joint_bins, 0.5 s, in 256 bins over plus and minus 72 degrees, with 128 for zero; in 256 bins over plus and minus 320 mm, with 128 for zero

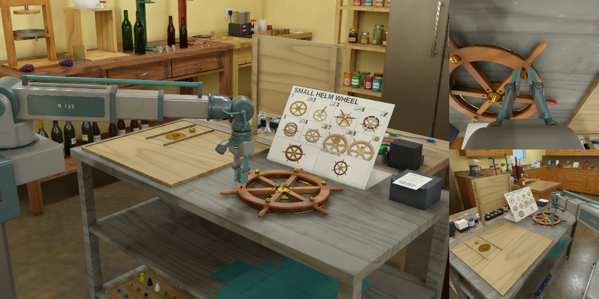R joints 40 86 117 117 0 -86 -42, 578 -449 63, 0 0 -100, -3 100 0, 14. Torso joints 606. Camera -557 -1486 703, 67 66 -33, 70 -72 0

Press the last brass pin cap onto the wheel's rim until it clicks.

128 127 128 128 128 129 128 17 128
